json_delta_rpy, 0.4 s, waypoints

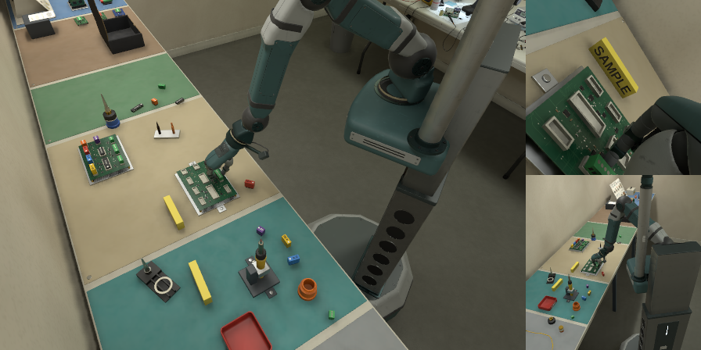R 448 359 36, 22 -12 -97, 49 87 0, 8, tips 15 30 124, 16 61 125, 7 44 64. Base. Camera -47 902 849, 35 -57 -75, -85 -53 1

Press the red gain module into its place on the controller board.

{"arm": {"position": {"x": -0.1, "y": 0.1, "z": 5.9}, "rotation": {"roll": 0.0, "pitch": -0.1, "yaw": -0.4}, "grip": 0.16, "thumb": {"thumb_x": -0.4, "thumb_y": -5.8, "thumb_z": -0.6}, "index": {"index_x": -0.9, "index_y": 5.6, "index_z": 0.1}, "middle": {"middle_x": -1.0, "middle_y": -1.0, "middle_z": 9.6}}}
